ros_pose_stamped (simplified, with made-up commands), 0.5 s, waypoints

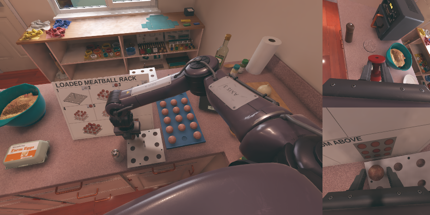R 480 -20 34, 14 -5 -99, -33 -95 0, 52. L 481 506 346, 61 42 -67, 77 -51 38, 21. Base. Head -23 53. Camera 124 -26 692, 55 -24 -80, -40 -92 0
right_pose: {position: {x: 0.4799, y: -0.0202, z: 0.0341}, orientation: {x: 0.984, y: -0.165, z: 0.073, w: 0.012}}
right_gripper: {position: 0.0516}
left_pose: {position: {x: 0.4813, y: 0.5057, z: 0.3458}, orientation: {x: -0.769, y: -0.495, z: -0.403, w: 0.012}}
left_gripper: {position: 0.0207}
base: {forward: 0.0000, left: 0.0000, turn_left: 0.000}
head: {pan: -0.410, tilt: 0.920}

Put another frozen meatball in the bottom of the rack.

right_pose: {position: {x: 0.4565, y: -0.0753, z: 0.0964}, orientation: {x: 0.982, y: -0.168, z: 0.086, w: 0.017}}
left_pose: {position: {x: 0.4811, y: 0.5057, z: 0.3461}, orientation: {x: -0.769, y: -0.495, z: -0.404, w: 0.012}}
left_gripper: {position: 0.0093}
base: {forward: 0.0000, left: -0.0001, turn_left: 0.000}
